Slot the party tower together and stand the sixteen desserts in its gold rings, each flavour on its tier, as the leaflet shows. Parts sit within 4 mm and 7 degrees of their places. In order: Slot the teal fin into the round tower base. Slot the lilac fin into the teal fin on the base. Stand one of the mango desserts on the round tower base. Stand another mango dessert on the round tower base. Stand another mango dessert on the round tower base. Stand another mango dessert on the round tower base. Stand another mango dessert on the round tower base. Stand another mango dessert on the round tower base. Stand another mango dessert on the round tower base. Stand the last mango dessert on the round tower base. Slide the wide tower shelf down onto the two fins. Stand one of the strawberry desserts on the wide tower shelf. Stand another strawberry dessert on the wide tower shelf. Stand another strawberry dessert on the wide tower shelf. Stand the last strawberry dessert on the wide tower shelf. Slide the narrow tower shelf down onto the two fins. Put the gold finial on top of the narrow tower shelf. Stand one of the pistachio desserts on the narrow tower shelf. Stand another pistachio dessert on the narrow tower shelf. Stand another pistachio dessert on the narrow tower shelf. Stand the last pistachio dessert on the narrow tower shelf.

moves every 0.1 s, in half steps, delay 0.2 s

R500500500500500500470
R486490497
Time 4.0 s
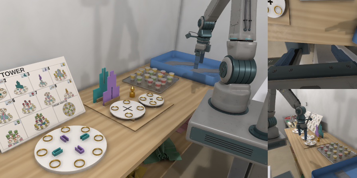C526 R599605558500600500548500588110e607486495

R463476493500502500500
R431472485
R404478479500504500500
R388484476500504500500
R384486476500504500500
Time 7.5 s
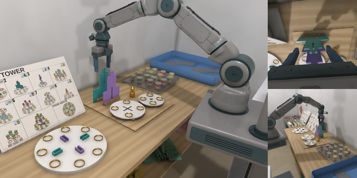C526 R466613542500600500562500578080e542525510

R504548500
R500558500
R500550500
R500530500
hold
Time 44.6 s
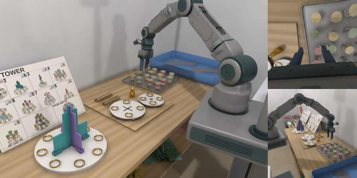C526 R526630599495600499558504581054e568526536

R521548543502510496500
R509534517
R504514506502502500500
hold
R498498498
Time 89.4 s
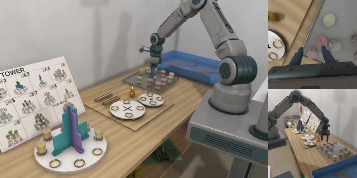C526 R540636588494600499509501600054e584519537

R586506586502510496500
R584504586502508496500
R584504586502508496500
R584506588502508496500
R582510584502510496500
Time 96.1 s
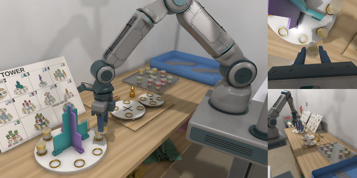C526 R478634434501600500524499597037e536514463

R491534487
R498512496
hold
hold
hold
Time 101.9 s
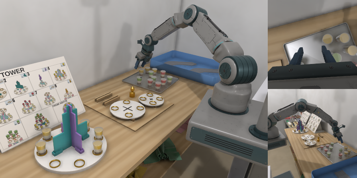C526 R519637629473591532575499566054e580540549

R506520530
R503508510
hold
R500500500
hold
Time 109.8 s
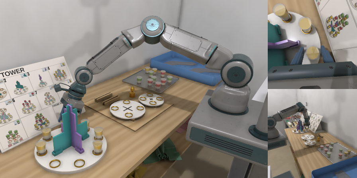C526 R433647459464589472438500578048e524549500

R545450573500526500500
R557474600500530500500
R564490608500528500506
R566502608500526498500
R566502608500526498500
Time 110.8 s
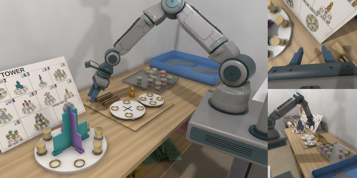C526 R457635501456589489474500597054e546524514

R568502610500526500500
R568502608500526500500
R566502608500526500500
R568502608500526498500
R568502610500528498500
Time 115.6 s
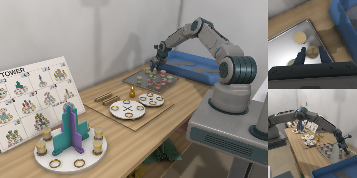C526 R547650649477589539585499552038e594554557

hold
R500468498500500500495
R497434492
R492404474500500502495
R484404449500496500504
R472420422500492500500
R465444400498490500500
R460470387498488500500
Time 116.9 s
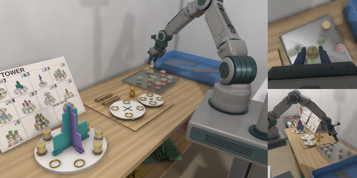C526 R537626616473589537580500561037e592519539

R460500381498488500500
R460500383500488500500
R458500381500490500500
R458502381500490500500
R460502383498488500500
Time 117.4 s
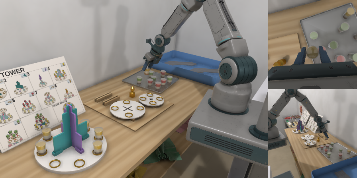C526 R527627587469589534573500568037e582507525

R460502383498488498500
R460500383500488498500
R458500381500490500500
R458502381500490500500
R460502381500488500500
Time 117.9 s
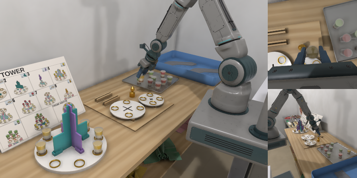C526 R517627557466589530567500575037e570500507

R460502381500488500500
R460500381500488500500
R460500381500490500500
R460502381500490500500
R458502381500490500500
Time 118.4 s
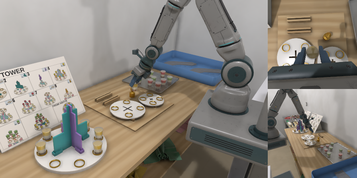C526 R507627527463589527559500581037e560497486

R458502381500488500500
R460500381500490500500
R460500381500492500500
R460500381500492500500
R458502381500492500500
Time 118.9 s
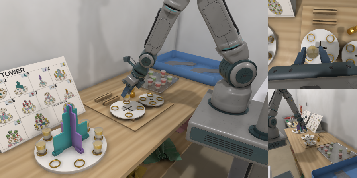C526 R498628498461589524552500585037e555498463

R458502381500492500500
R458500381500492502500
R456500381500492502500
R456500383498490502500
R454502383498488500500
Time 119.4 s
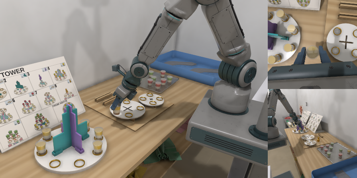C526 R488628468460589521546499589037e555502438

R454500385500488500500
R452502385500488500500e504534442
R450502383500486500500e499534452
R442502390500482500500
R434504394500480502500
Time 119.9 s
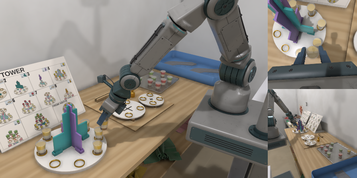C526 R476629438458589517538500593037e558510420

R431524407500484502500
R434546422498488500500
R454562451498492500500
R476560478
R496538494
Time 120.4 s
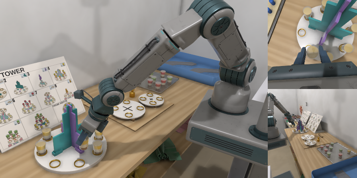C526 R461633413456589512525500597037e552522411

R500514500
hold
hold
hold
R502502506
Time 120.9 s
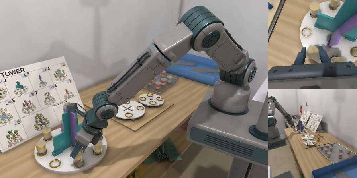C526 R458642410456589510524500597037e547529410

R507506508
R505514508
R502522504
R500528502
R500526500
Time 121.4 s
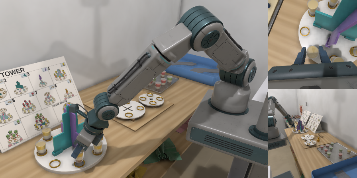C526 R459644412456589510524500597037e547529410

hold
R500504500
hold
hold
R502504500500500500511
hold
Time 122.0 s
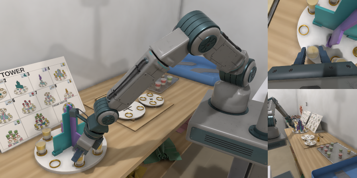C526 R459647412455589511524500597037e546532409

hold
hold
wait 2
R500468500
R500436506
R508412526500502500500
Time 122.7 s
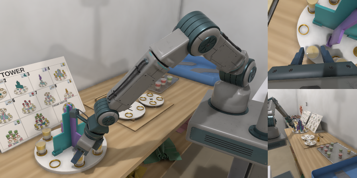C526 R459648412456589511524500597048e546532409

R518414553500506498500
R526434582500510498500
R531460604500512500506
R536486616500514500500
R536498618500514500500
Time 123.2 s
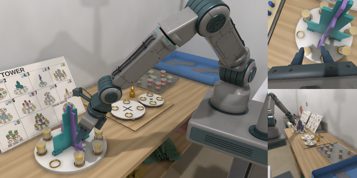C526 R462630421456589512527500596048e551518416

R538504618500514498500
R538504616502512500500
R538504618502512500500
R538506618500512500500
R536504618500514498500
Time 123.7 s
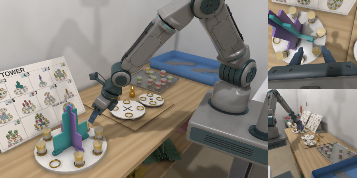C526 R470629449458589517538500593054e551509430

R538504618500514498500
R538504614500512500500
R538506616500512500500
R538506618500512500500
R538506618500514500500
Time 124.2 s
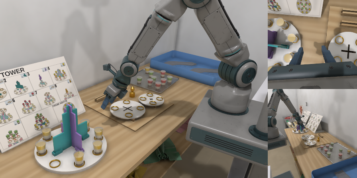C526 R480630478460589521547500588054e548505448

R540504617500514500500
R538504616500514500500
R538504616500512500500
R538506616500512500500
R538504618500512500500
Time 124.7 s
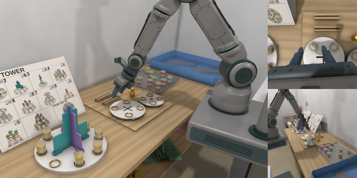C526 R489631507462589526557500582054e548503469

R540504615500512500500
R538504616500514500500
R540506615500514500500
R538506616500512500500
R540506615500512500500
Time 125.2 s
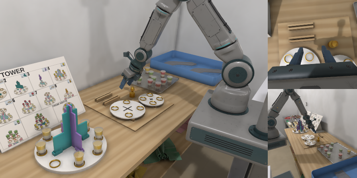C526 R498632536465589530565500576054e552504491

R538504616500512500500
R538504616500514500500
R538504616500512500500
R540504613500512500500
R540504615500512500500
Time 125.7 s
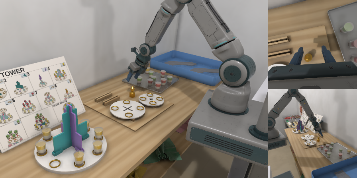C526 R507634565469589533573500568054e559509511

R538504616500514500500
R538506614500512500500
R538506614502512500500
R540504613502512500500
R538504614500514500500
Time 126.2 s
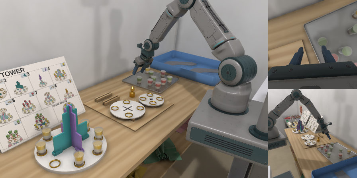C526 R516635594473589536580500560054e568517527

R538504616500514500500
R538506614500512500500
R538504614502512500500
R538504614502512500500
R536506614502512500500
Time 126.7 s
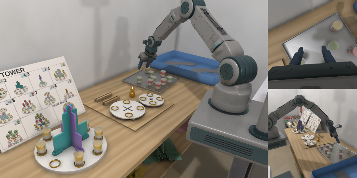C526 R526636623477589539586500550054e574530541

R536510610500512500500
R528518586500510500500
R518526559502508500500
R508520530
hold
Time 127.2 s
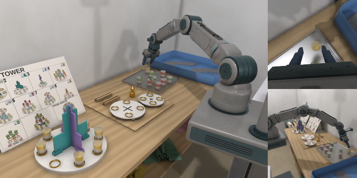C526 R535639650481590540591500541054e578552552

hold
hold
hold
R498518498500500502500
R496534498
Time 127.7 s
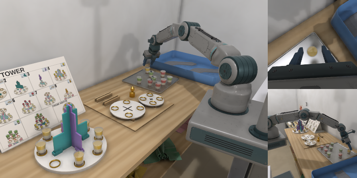C526 R536641654482589542592500540054e577558553

R496546498
R496538500
R500524498
hold
hold
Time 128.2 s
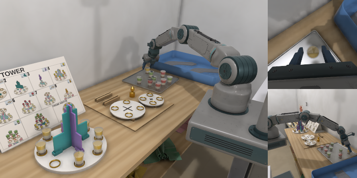C526 R535649654482589541592501540054e577563554

R500500500500500500482
hold
hold
hold
hold
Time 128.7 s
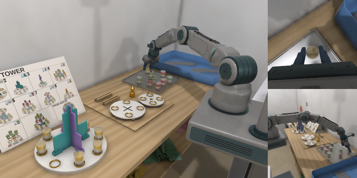C526 R535650654481589542592501540038e577563554

hold
R500470498500498500495
R497438492
R492410470502494500495
R486414441500492500504
R478430413500492500500
R473452396498494500500
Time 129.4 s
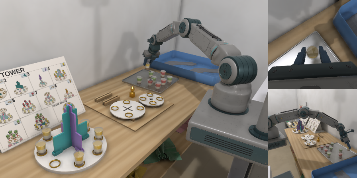C526 R534638650480589542591500542037e578554553

R468474386498494500500
R470484384498494498500
R470490382498494498500
R468490382500494500500
R470490382500494500500
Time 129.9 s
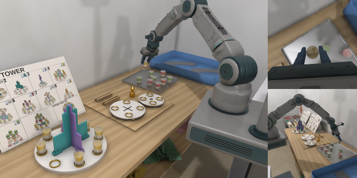C526 R527628623478589540588500548037e575526539

R470490382500494500500
R468490384498494500500
R468490384498494500500
R468490384500494500500
R468490382500494500500
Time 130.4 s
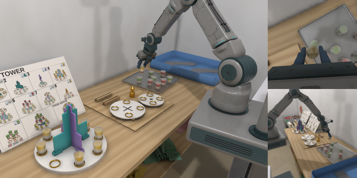C526 R520626594476589539585501552037e569511523

R468490380500494498500
R470490382500494498500
R468488382500494500500
R468488384500494500500
R468490384498494500500
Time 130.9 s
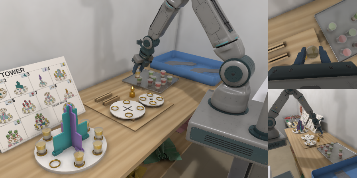C526 R512623564474589538583500556037e561502502

R470490382498494500500
R470490382500494500500
R468490382
R468490382500494500500
R468490382500494500500
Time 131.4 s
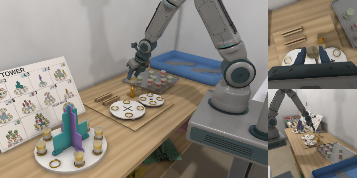C526 R505621535472589536580500561037e557497479

R470488382500494500500
R468490380500494500500
R468490380500494500500
R468490382500494500500
R468490382500494500500e520508418
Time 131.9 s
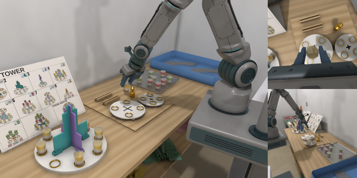C526 R498618505470589535577500564037e557497454

R468492382e521512424
R466492382500496500500e519516427
R464492382500494500500
R462494382500494500500
R460496385500494500500
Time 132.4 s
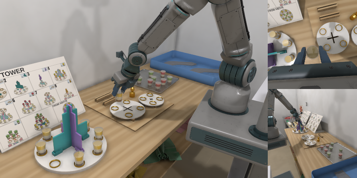C526 R490616476469589534574500567037e562499433

R458500385500494500500
R456502387500494500500
R454504387498494500500
R448506389498494502500
R442512394500492502500
